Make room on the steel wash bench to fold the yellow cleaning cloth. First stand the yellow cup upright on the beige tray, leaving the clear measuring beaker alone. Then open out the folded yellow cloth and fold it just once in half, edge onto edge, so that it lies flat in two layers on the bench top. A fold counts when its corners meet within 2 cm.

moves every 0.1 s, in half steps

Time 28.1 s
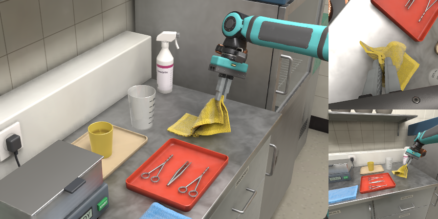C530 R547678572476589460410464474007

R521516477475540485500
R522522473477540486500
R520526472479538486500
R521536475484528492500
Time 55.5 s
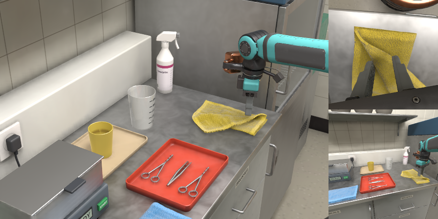C530 R572696587501600500481500402030

R440498470499456502500
R440498470499456502500
R440498470499456502500
R440498470499458502500
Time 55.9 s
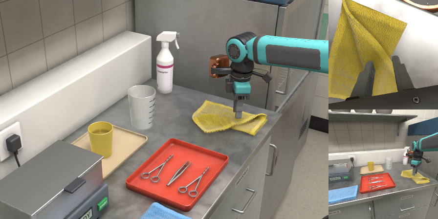C530 R562696582501600500506500400030

R440498470499458502500
R436502467499460502500
R436508469499462502500
R440516470500468500500
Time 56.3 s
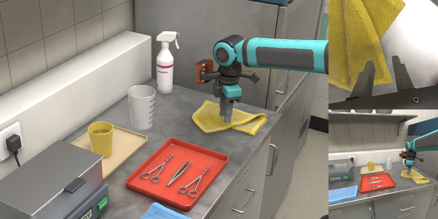C530 R552697577500600500528500404030

R446520475498476499500
R465516483498486499500
R482508491499492502500
R497500497499498502500
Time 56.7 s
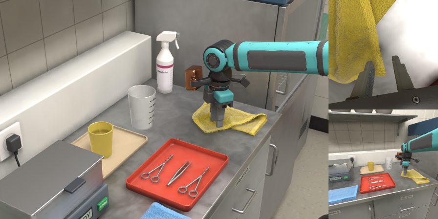C530 R546699574500600500537500407030

R501498498
hold
hold
R488512505
R475526510
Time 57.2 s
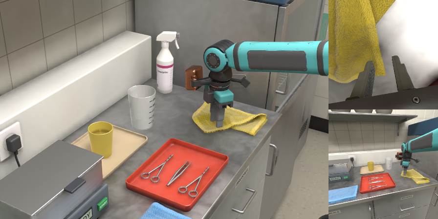C530 R546699574500600500537500407030

R468536512
R472534511
R484528506
R493524502
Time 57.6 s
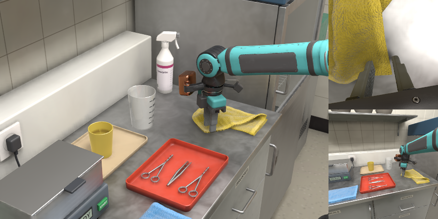C530 R541705576500600500536500407030

R498516499
hold
hold
R501500498500500500497
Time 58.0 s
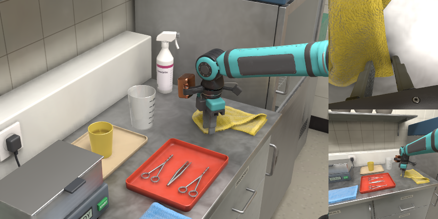C530 R540707576500600500536500407030

hold
hold
R502500499500500500497
hold
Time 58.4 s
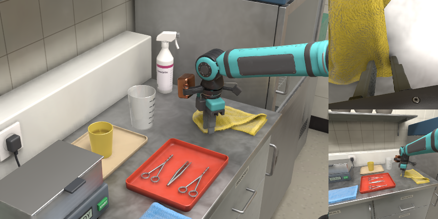C530 R540707576500600500536500407025

R502500499500500500497
hold
R502500499500500500497
hold
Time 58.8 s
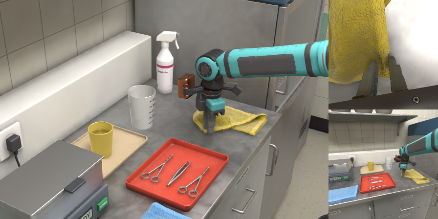C530 R540707577500600500536500407019

R502500499500500500497
hold
R502500499500500500497
hold
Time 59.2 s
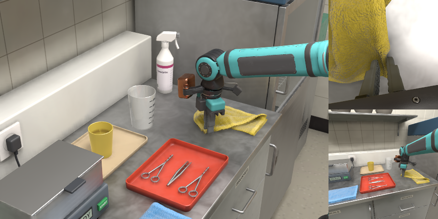C530 R540707577500600500536500407013

R502500499500500500497
hold
R501500498498500499497
hold
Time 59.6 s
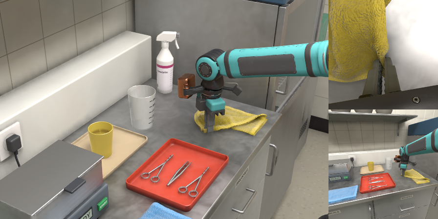C530 R540707576500600500536500407006

R501500498500500500497
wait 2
R502500499
hold
R502500499498500499507
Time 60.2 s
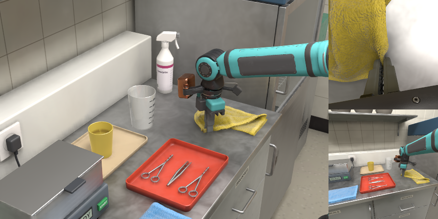C530 R540707576500600500536500407004

hold
R502500499500500500507
hold
hold
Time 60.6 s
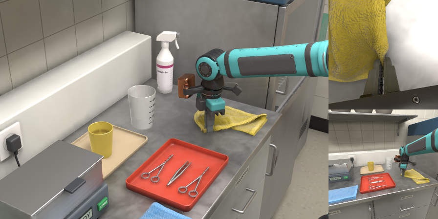C530 R540707576500600500537500407005

hold
hold
R501480502500502500500
R502458509500506500500
R505430522500516500500
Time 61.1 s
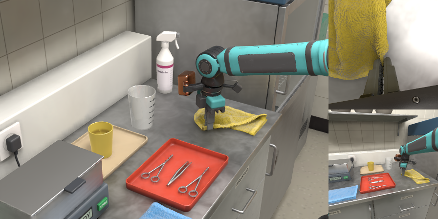C530 R540704577500600500535500406004

R505412536500524500500
R506412549500534500500
R505420559500540500500
R505440566500544500500
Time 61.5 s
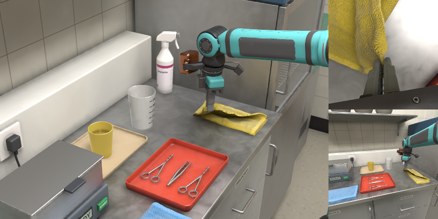C530 R541690585500600500517500401004

R507454568500546500500
R507472568501546498500
R507484568501546498500
R507500568501546498500
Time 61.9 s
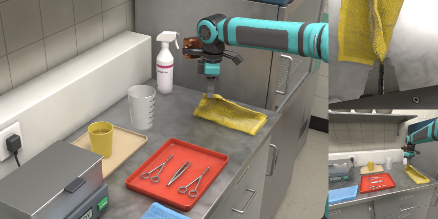C530 R542686597500600499490500400004

R507512568500546500500
R507528566502546501500
R508540564502544501500
R506544555502538501500
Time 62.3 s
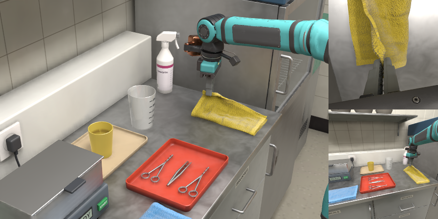C530 R542691608500600500465500406004

R505542543500530500500
R502528525
hold
hold
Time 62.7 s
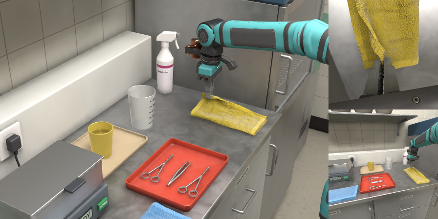C530 R543696613500600499456499410004

hold
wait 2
R504508507
R506518516
R508528523
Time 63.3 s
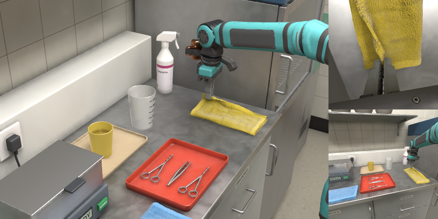C530 R543697614500600499456499410004

R508532523
R508532517
R505530512
R502520507
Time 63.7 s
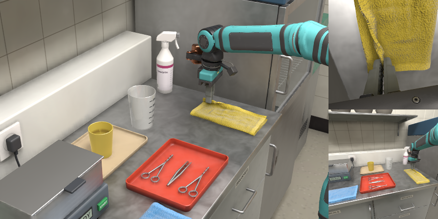C530 R544703617500600499456499410004

R501508502500502500526
hold
hold
hold
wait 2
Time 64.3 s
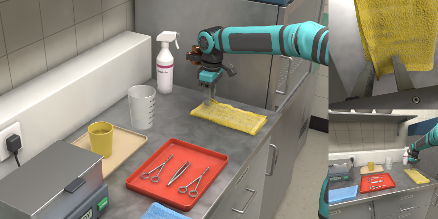C530 R544704618500600499455499411030

R505480503
R509460504502500501530
R517432490
R525416467
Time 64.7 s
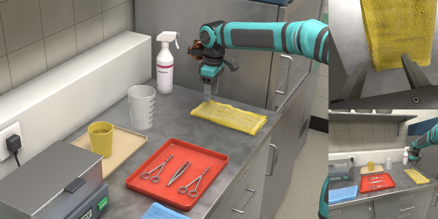C530 R546697618500600500455500411060

R532408442
R536404425
R539404415
R538404411
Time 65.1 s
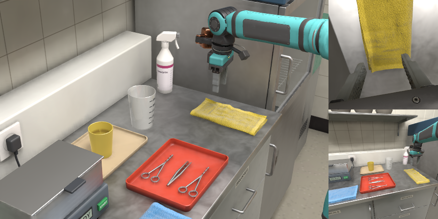C530 R551682606499600500455500411060

R540406411
R538408413
R537410415
R536414419
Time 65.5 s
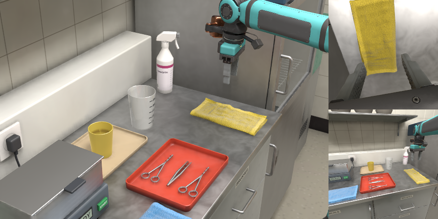C530 R558667592499600500455500411060

R531428432
R525442446
R515466467
R508482484
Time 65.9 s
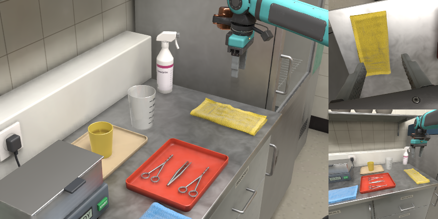C530 R561658584499600500455500411060

hold
hold
hold
R502498499500500500540
R502498499500500500540
